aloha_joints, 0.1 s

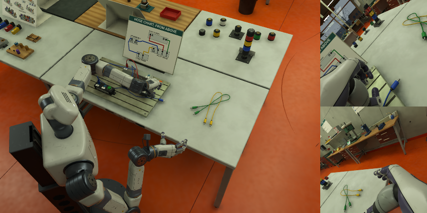R joints 22 9 -21 140 0 -89 95, 520 -82 235, 58 72 -38, 76 -65 -6, 96, tips 15 -12 123, 21 106 124, 4 106 125, -13 107 122, -28 104 102. L joints 73 66 -82 117 31 -82 82, 563 359 90, 15 17 -97, -87 -44 -21, 12, tips 18 -28 106, 17 -67 108, 6 -44 75, -10 -40 66, -21 -39 59. Torso joints 628. Base. Camera 272 -761 1400, 17 60 -78, 95 -31 -4
[1.270, 1.158, -1.435, 2.046, 0.539, -1.427, 1.435, 0.13, 0.018, -0.028, 0.106, 0.017, -0.067, 0.108, 0.006, -0.044, 0.075, -0.010, -0.040, 0.066, -0.021, -0.039, 0.059, 0.382, 0.159, -0.366, 2.447, 0.002, -1.547, 1.663, 1.00, 0.015, -0.012, 0.123, 0.021, 0.106, 0.124, 0.004, 0.106, 0.125, -0.013, 0.107, 0.122, -0.028, 0.104, 0.102, 0.628, 0.000, 0.000, 0.000]

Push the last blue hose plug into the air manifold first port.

[1.243, 1.135, -1.400, 1.990, 0.618, -1.433, 1.542, 0.13, 0.017, -0.027, 0.107, 0.017, -0.067, 0.107, 0.006, -0.044, 0.075, -0.010, -0.040, 0.066, -0.021, -0.039, 0.059, 0.382, 0.159, -0.366, 2.447, 0.002, -1.547, 1.663, 1.00, 0.015, -0.012, 0.123, 0.021, 0.106, 0.124, 0.004, 0.106, 0.125, -0.013, 0.107, 0.122, -0.028, 0.104, 0.102, 0.628, 0.000, 0.000, 0.000]
